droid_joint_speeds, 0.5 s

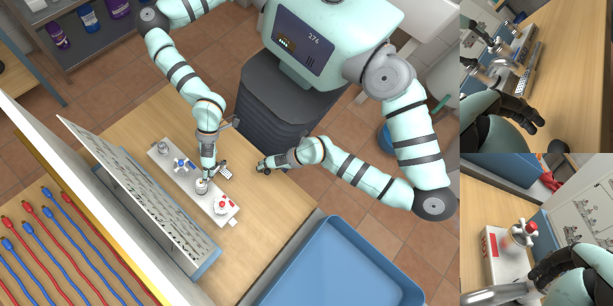R joints 77 35 -77 105 64 -69 73, 465 45 111, 0 0 -100, 75 66 0, 43, tips 13 10 104, 20 66 105, 5 65 105. L joints 45 73 -82 143 29 -62 80, 300 169 38, 0 0 -100, -79 62 0, 42, tips 13 -12 104, 20 -66 105, 5 -67 105. Torso joints 250. Base. Camera 653 234 881, -32 -22 -92, -71 70 9

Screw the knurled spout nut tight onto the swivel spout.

[0.06, -0.13, 0.03, -0.42, 0.20, 0.27, -0.54, 0.43, 0.000, 0.000, 0.000, 0.000, 0.000, 0.000, 0.000, 0.000, 0.000, 0.00, -0.01, 0.00, 0.01, 0.00, -0.02, 0.01, 0.48, 0.000, 0.000, 0.000, 0.000, 0.000, 0.000, 0.000, 0.000, 0.000, 0.000, 0.000, 0.000, 0.000]
